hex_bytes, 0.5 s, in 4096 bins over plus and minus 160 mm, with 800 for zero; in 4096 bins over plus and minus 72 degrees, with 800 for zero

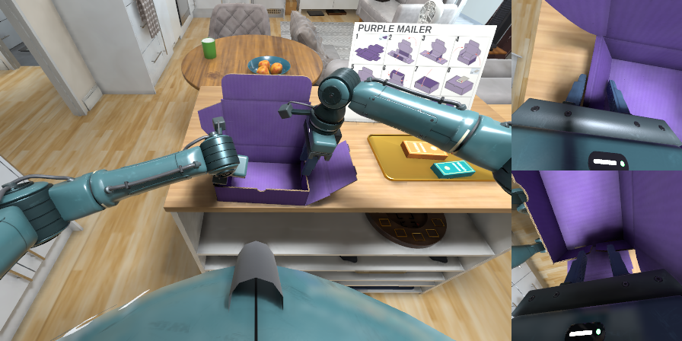R 126 431 405, -13 99 3, 4 -2 100, 39. L -84 471 420, -9 82 57, 99 15 -6, 39. Base. Head 0 49. Camera 1366, 0 75 66, 100 0 0

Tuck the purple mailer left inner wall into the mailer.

800800800800800800A327FF7B47FB7407F8771EEA800800800800800
